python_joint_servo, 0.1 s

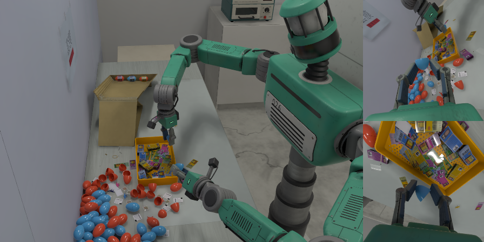R joints 88 57 81 115 88 83 44, 432 -307 112, -7 0 -100, 25 -97 -2, 32. L joints 79 41 81 114 39 1 0, 482 -11 210, 26 -94 -21, -82 -9 -57, 28. Torso joints 297. Base. Camera 758 840 995, -26 -79 -55, -95 30 2
right.servo_j([1.538, 0.986, 1.418, 2.013, 1.533, 1.450, 0.771])
right.gripper.move(0.032)
left.servo_j([1.372, 0.711, 1.409, 1.984, 0.685, 0.013, 0.006])
left.gripper.move(0.028)
torso.move(0.297)
base.move(0.000, 0.000, 0.000)

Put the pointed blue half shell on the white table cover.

right.servo_j([1.538, 0.988, 1.418, 2.015, 1.532, 1.449, 0.771])
right.gripper.move(0.031)
left.servo_j([1.370, 0.711, 1.411, 1.986, 0.685, 0.016, 0.005])
left.gripper.move(0.024)
base.move(-0.001, -0.002, 0.000)
